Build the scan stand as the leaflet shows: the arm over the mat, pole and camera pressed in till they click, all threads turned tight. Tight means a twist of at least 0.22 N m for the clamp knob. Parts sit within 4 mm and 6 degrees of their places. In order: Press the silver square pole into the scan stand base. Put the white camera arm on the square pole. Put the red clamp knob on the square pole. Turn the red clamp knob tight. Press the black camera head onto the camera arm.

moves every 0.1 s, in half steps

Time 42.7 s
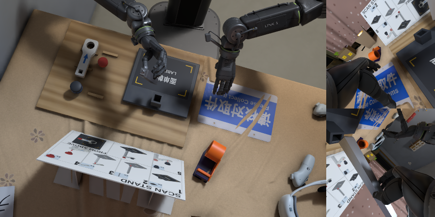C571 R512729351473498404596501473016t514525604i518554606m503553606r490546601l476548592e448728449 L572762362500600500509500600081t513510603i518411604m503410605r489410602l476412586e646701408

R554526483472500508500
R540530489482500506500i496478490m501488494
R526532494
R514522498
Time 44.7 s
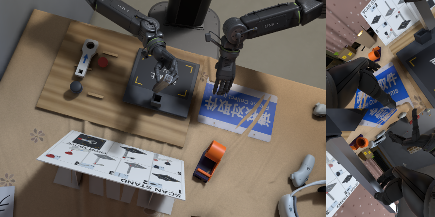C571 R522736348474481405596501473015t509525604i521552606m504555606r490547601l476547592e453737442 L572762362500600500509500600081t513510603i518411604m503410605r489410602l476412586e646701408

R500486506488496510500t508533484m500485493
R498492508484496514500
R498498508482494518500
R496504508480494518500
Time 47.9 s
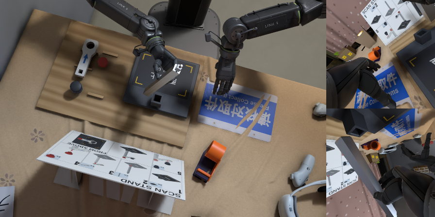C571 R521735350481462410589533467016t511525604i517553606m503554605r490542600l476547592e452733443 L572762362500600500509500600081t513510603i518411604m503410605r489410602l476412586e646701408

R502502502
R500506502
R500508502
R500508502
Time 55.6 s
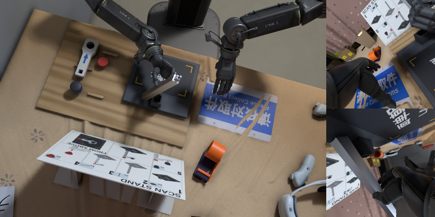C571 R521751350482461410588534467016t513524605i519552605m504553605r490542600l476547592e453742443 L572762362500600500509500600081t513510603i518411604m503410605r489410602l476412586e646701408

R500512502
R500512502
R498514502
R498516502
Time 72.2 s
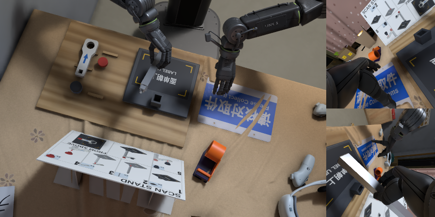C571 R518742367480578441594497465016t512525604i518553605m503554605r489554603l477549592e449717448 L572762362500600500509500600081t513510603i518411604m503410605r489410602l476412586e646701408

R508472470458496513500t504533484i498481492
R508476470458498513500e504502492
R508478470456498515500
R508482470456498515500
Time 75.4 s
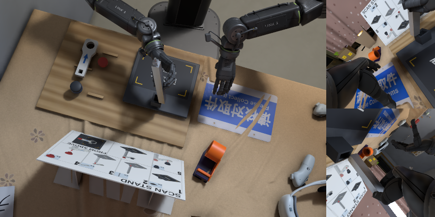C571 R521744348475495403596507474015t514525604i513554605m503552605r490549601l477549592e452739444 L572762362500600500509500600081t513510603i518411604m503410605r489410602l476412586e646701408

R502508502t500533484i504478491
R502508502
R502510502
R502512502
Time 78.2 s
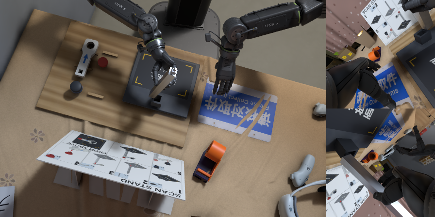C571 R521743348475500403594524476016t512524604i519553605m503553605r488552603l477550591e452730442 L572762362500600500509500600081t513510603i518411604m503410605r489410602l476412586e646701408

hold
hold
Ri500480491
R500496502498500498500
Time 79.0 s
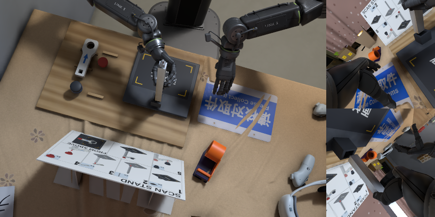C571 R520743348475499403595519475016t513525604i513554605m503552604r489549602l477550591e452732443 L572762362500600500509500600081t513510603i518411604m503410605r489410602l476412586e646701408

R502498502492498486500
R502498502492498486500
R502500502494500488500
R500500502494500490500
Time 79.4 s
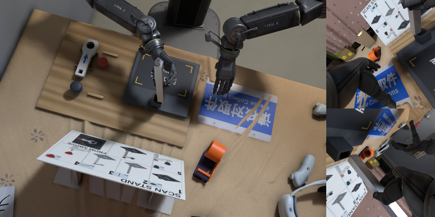C571 R521743348476498403596510476016t513525604i513554605m503552604r489549602l477550591e452737444 L572762362500600500509500600081t513510603i518411604m503410605r489410602l476412586e646701408

R502500502496500492500
R502500502496500494500t501533484i503477490
R502500502
Ri501478490m500492497
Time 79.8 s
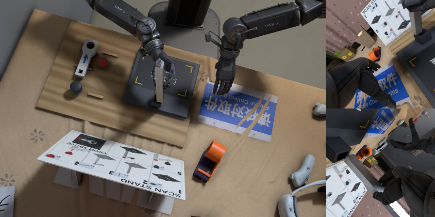C571 R521743348475496403597505475016t512524604i519553605m504552604r489551602l477550591e452739444 L572762362500600500509500600081t513510603i518411604m503410605r489410602l476412586e646701408

Ri498481492
Ri496485494
Rt504534484i495487495
Ri498484493
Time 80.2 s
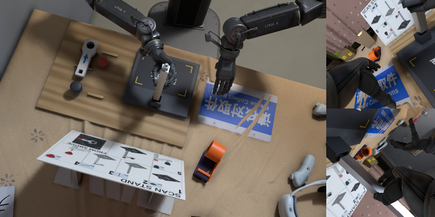C571 R521743348475496403597505475016t511524604i519553605m503553605r489552603l477550591e452739444 L572762362500600500509500600081t513510603i518411604m503410605r489410602l476412586e646701408

hold
hold
hold
R502500502498500498500
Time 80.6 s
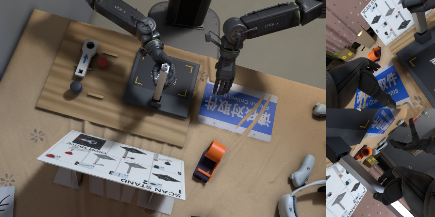C571 R521744348475496403597505475016t511524604i520553605m503553605r489552603l477550591e452739444 L572762362500600500509500600081t513510603i518411604m503410605r489410602l476412586e646701408

R502502504496502496500
R502502504496502494500
R502500504496502494500
R502502502496502496500
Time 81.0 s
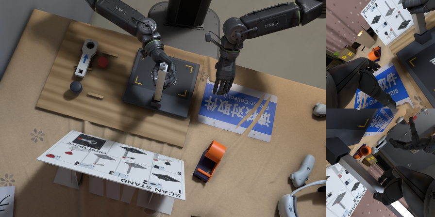C571 R521744348474495404597501474016t511524604i520553605m503553605r489552603l477550591e452742444 L572762362500600500509500600081t513510603i518411604m503410605r489410602l476412586e646701408

Rt505534484i497483493r501493497
hold
hold
hold
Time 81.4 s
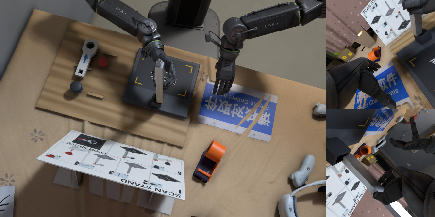C571 R521744348474494404596500474016t513524604i519553605m503552605r489551602l477550591e453743444 L572762362500600500509500600081t513510603i518411604m503410605r489410602l476412586e646701408

Rt503533484i498481492m501492497r501496498
hold
hold
R502496502
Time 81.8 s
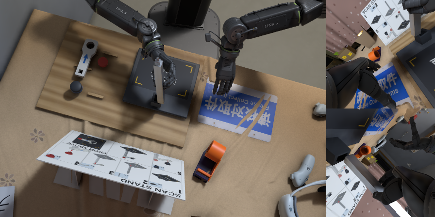C571 R521744348474494404596500474016t513524604i517554605m503552605r489551601l477550591e453743444 L572762362500600500509500600081t513510603i518411604m503410605r489410602l476412586e646701408

R500496504i500480492r500497499
R498494506
R496494506
R494494508
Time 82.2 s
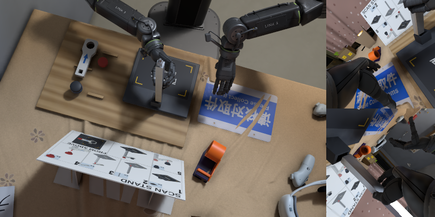C571 R520744349474494404596501474016t513524604i521553605m503552605r489552602l477550591e452742445 L572762362500600500509500600081t513510603i518411604m503410605r489410602l476412586e646701408

R494496510
R494498510
R494498508
R494498506
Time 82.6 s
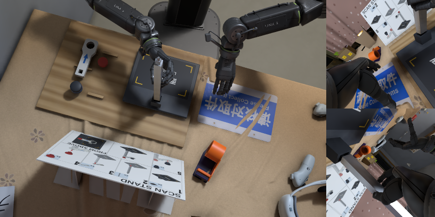C571 R519744350474494404596500474016t513524604i521553605m503552605r489552602l477550591e451742446 L572762362500600500509500600081t513510603i518411604m503410605r489410602l476412586e646701408

hold
R500500504
hold
hold
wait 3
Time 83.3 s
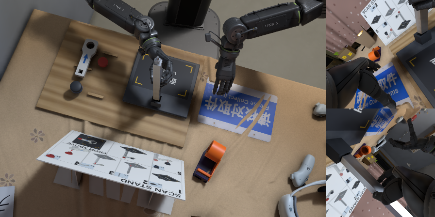C571 R518744350474494404596500474016t513524604i521553605m503552605r489552602l477550591e451742447 L572762362500600500509500600081t513510603i518411604m503410605r489410602l476412586e646701408

hold
R502498500
R504498498
hold
R504500500
hold
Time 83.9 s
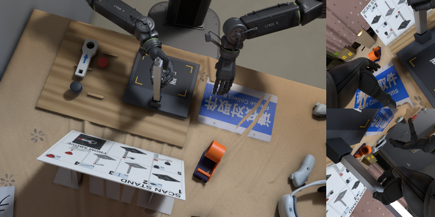C571 R519744350474494404596501474016t513524604i521553605m503552605r489552602l477550591e451742446 L572762362500600500509500600081t513510603i518411604m503410605r489410602l476412586e646701408

R502498502
hold
Ri496479491r501495498
hold
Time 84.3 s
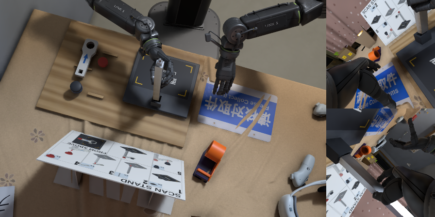C571 R519744350474494404596500474016t514523604i525551605m503552605r489552602l477550591e451742446 L572762362500600500509500600081t513510603i518411604m503410605r489410602l476412586e646701408

hold
R502500502
R502504502
R502510502
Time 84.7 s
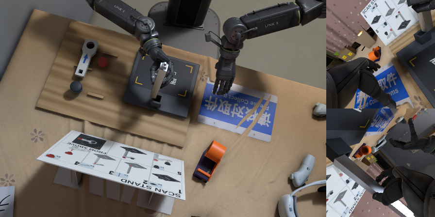C571 R519744350474494404596500474016t513522604i526550604m503552605r489553602l477550591e451743446 L572762362500600500509500600081t513510603i518411604m503410605r489410602l476412586e646701408

R500512502t505535484i491482491l501499500
R500498502
hold
hold
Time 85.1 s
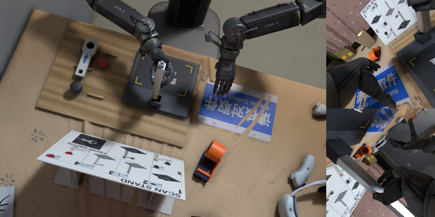C571 R519745350474494404596501474016t513523604i520551605m503552605r489552602l478549591e451743446 L572762362500600500509500600081t513510603i518411604m503410605r489410602l476412586e646701408

R502496502
hold
hold
R502496502
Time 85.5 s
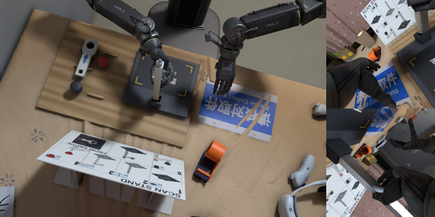C571 R519744350474494404596501474016t514523604i520552605m503552605r489551601l478549591e451743446 L572762362500600500509500600081t513510603i518411604m503410605r489410602l476412586e646701408

R502494502498500498500
R500490504496500496500
R500490506492500496500
R498492506488502494500
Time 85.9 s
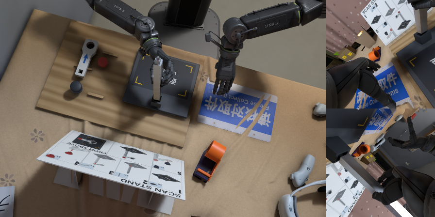C571 R519743350473492404596498474016t514523604i520552605m503552605r489551601l478549591e451744447 L572762362500600500509500600081t513510603i518411604m503410605r489410602l476412586e646701408

R498496508486502492500
R500500508484502490500
R500500510484500490500
R500500508486500492500
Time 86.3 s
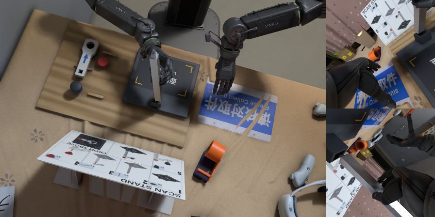C571 R518743351472485405596489473016t514523604i520552605m503552605r489551601l478549591e452749448 L572762362500600500509500600081t513510603i518411604m503410605r489410602l476412586e646701408

R500502508488500494500
R500502506490502496500
R500502504
hold
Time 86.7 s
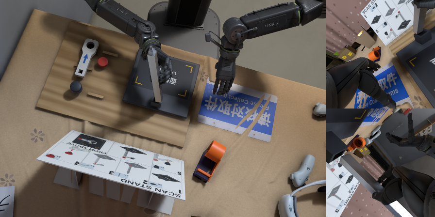C571 R518743352471481406595485473016t514523604i520552605m503552605r489551601l478549591e453753450 L572762362500600500509500600081t513510603i518411604m503410605r489410602l476412586e646701408

R502500502
hold
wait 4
R500500502
R500504502
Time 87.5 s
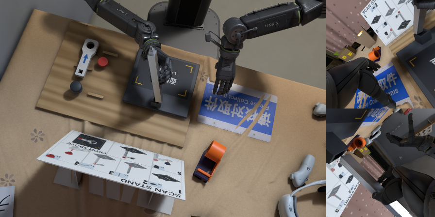C571 R518744352471481406595485473016t514523604i520552605m503552605r489551601l478549591e453754450 L572762362500600500509500600081t513510603i518411604m503410605r489410602l476412586e646701408

R502506502
R502508502t503535483m501492496r501497499l499500500
R500506504
R496502508
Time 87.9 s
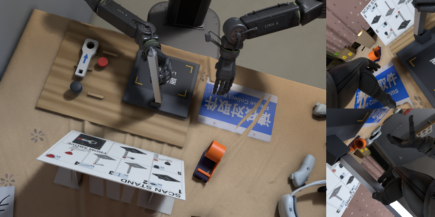C571 R518745352471481406595485473016t514523604i520552605m504551604r490551601l477549591e453755450 L572762362500600500509500600081t513510603i518411604m503410605r489410602l476412586e646701408

R494500512
R494500514
R494500512
R498500508504500504500
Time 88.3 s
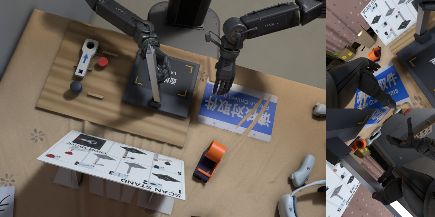C571 R517746354471481406595485473016t514523604i520552605m504551604r490551601l477549591e452754452 L572762362500600500509500600081t513510603i518411604m503410605r489410602l476412586e646701408

R500498504508502508500
R502496500512502512500
R504498498514500512500
R502498500510500508500
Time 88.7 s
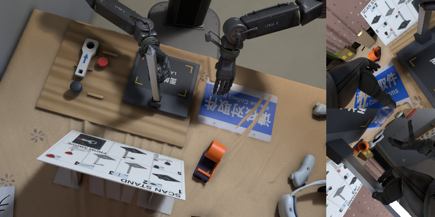C571 R517746354471485405596493472016t515524604i520553605m504551604r490550601l477549591e451751451 L572762362500600500509500600081t513510603i518411604m503410605r489410602l476412586e646701408

hold
R500498502
hold
hold
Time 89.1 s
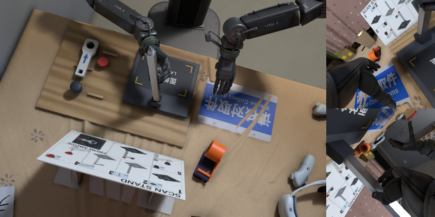C571 R517746354471487405596495472016t515524604i520553605m504551604r490550601l477549591e451749451 L572762362500600500509500600081t513510603i518411604m503410605r489410602l476412586e646701408

hold
R502498502502500502500
R504498498504498504500
R506496496508498506500t500534483i497478490m501493497r500498500l500499500
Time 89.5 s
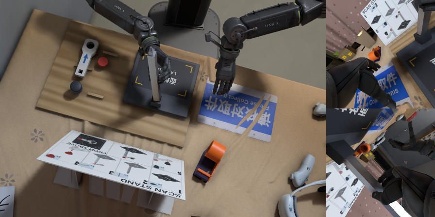C571 R517746353472488405596496472016t515524604i520553605m504551604r490550601l477549591e451749451 L572762362500600500509500600081t513510603i518411604m503410605r489410602l476412586e646701408

R508496492510498508500
R510498492512498508500i499479491
R510500492512500508500t503534484i503483494r501497499
R508502492512500508500
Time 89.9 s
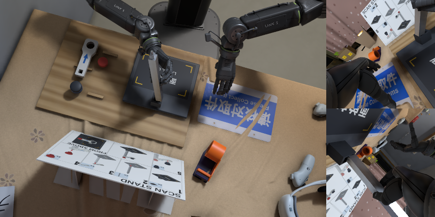C571 R518746352473493404596503473016t513524604i514554605m504552605r490550602l477548591e451745448 L572762362500600500509500600081t513510603i518411604m503410605r489410602l476412586e646701408

R508504490510500508500t502533484i503481493
R508508490510500506500
R500500504500500500500i501479491m500492497r500498499
hold
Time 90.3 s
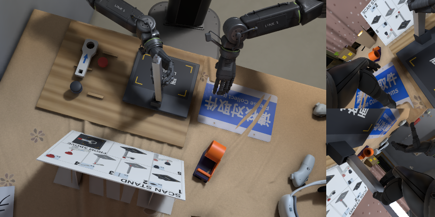C571 R519746351473495404596506473016t513525604i515554605m505552605r490550602l477548591e451742446 L572762362500600500509500600081t513510603i518411604m503410605r489410602l476412586e646701408

R496500508498500498500
Ri504481492
hold
R502500502
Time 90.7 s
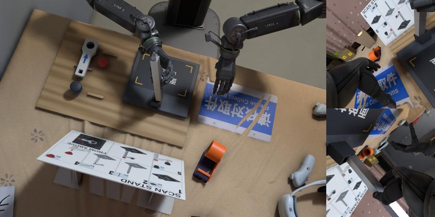C571 R519745351473494404596505473016t514525604i516554605m504553605r490550601l477548591e451743447 L572762362500600500509500600081t513510603i518411604m503410605r489410602l476412586e646701408

R498500502502500500500i501479491
R494500504502498500500
R490500506500496498500
R490498506498498496500
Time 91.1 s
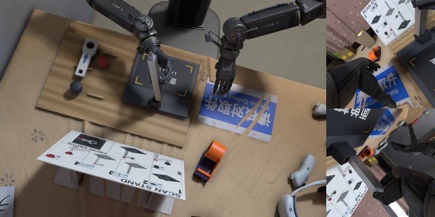C571 R518746352474495403597505474016t513525604i513554605m504552605r490550601l477548591e450743448 L572762362500600500509500600081t513510603i518411604m503410605r489410602l476412586e646701408

R488498506
R490498506498500500500
R494500506498500504500t501532485r500499500
R498500504500500506500
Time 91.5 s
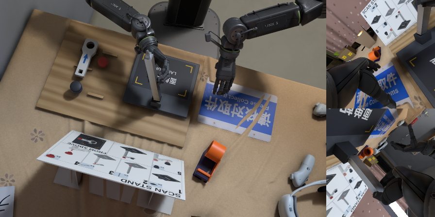C571 R516746353474494404597504474016t513525604i513554605m504552605r490550601l477548591e449743450 L572762362500600500509500600081t513510603i518411604m503410605r489410602l476412586e646701408

R502500502502500508500
R502500502502500508500
R502498502
Rt499532485i504478491m500491496r500498500
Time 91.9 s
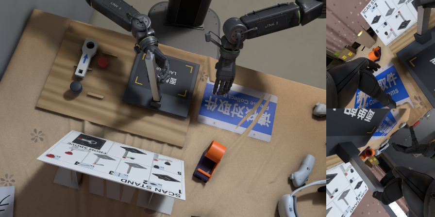C571 R516746352475494403596508474015t514525604i513554605m504553605r490550602l477548591e449742450 L572762362500600500509500600081t513510603i518411604m503410605r489410602l476412586e646701408

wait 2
R502500502502500500500
R502502500504500502500
R504502500506500504500
R506504498506500506500
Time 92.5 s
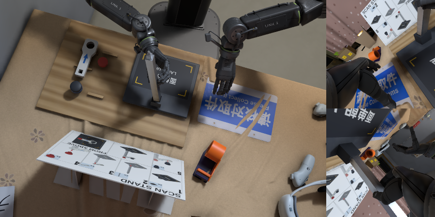C571 R516747352475496403596510474015t514525604i513554605m503552605r490549602l477548591e449741449 L572762362500600500509500600081t513510603i518411604m503410605r489410602l476412586e646701408

R508504498506500508500t498532484i504477490r500498499
R508504496508500508500
R508502494508500508500
R508502492510500510500
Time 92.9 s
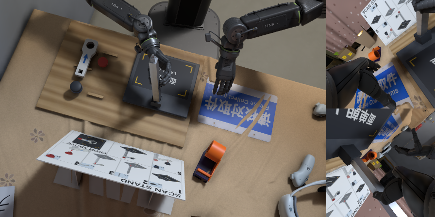C571 R517748351475499403596515475015t514525604i514554605m503552605r490549602l477548591e450739447 L572762362500600500509500600081t513510603i518411604m503410605r489410602l476412586e646701408

R508504492510500510500
R508504492510500508500t497532485
R508504494
R508506494504500500500
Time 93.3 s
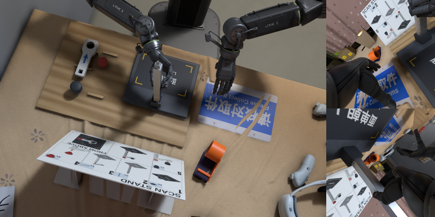C571 R519749350475502403595520476015t514525604i514554605m503552605r490549602l477548591e451736444 L572762362500600500509500600081t513510603i518411604m503410605r489410602l476412586e646701408

R508506494
R506506494500500498500
R506506494500500498500
hold
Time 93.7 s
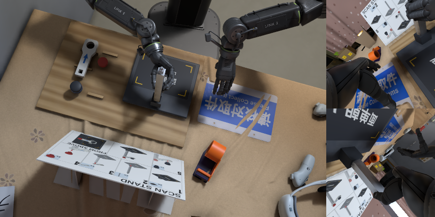C571 R520750348475504403595519476016t512525604i514554605m503552605r490550602l477548591e452737443 L572762362500600500509500600081t513510603i518411604m503410605r489410602l476412586e646701408

R504502500
hold
hold
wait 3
R500496502498500500500
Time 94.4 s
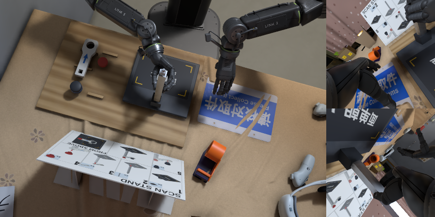C571 R520751348475504403595519476016t512525604i514554605m503552605r490550602l477548591e453738443 L572762362500600500509500600081t513510603i518411604m503410605r489410602l476412586e646701408

hold
R500498502
R500498502
Rt498532484r499498499
hold
R500500502
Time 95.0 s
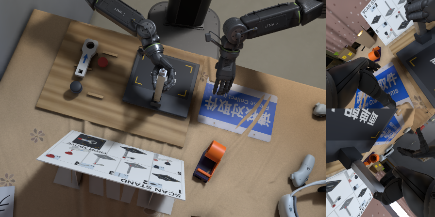C571 R520751348475503403595519476016t511525604i514554605m503553605r489551602l477548591e452738443 L572762362500600500509500600081t513510603i518411604m503410605r489410602l476412586e646701408

R502504504
R502508504498500502500
R502512504
R502512504
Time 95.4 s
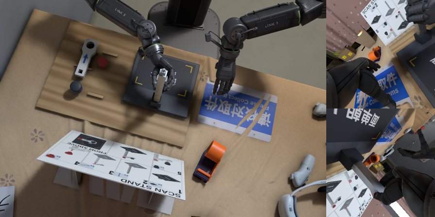C571 R520752348475502403595519476016t511525604i514554605m503553605r488551602l477548591e453739443 L572762362500600500509500600081t513510603i518411604m503410605r489410602l476412586e646701408

R500512502
R500512502
R500510502
Rt499532485r500498500l499500500
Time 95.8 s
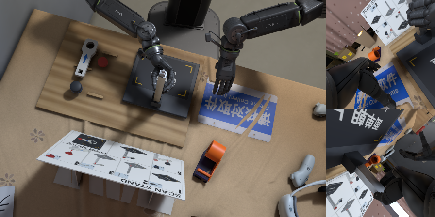C571 R520754348475502403595519476016t511525604i514554605m503553605r488551602l477548591e453741443 L572762362500600500509500600081t513510603i518411604m503410605r489410602l476412586e646701408

R500502502
R500504502
R500506502
R500508502
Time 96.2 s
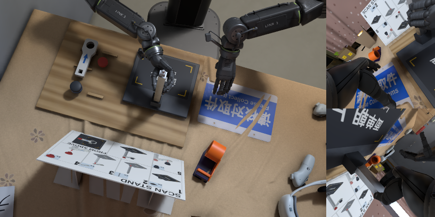C571 R520755348475502403595519476016t511525604i514554605m503553605r488551602l476549591e453741443 L572762362500600500509500600081t513510603i518411604m503410605r489410602l476412586e646701408

R500510502
R500512502t500532485m501491497r501497499l501501500
R500512502
R500514502
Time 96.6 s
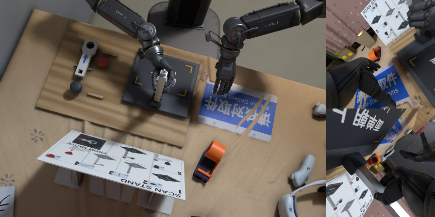C571 R521755348475501403595518476016t510525604i514554605m503553605r488551602l477549591e453742443 L572762362500600500509500600081t513510603i518411604m503410605r489410602l476412586e646701408

R498516500l500499500
R498518500
R498518502
R500518500t504532485r500497499
